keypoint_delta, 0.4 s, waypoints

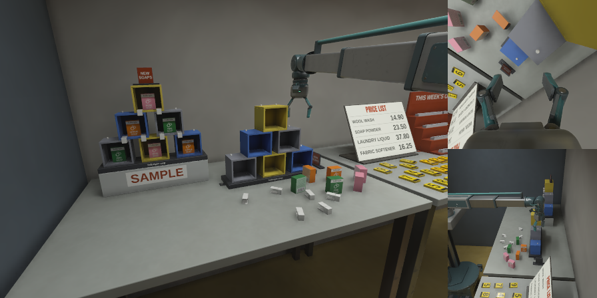R 339 131 983, 0 100 0, -90 0 44, 75. Base. Camera 400, -1 27 96, 100 4 0

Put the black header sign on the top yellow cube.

R584609532462501544535500456 B500500500
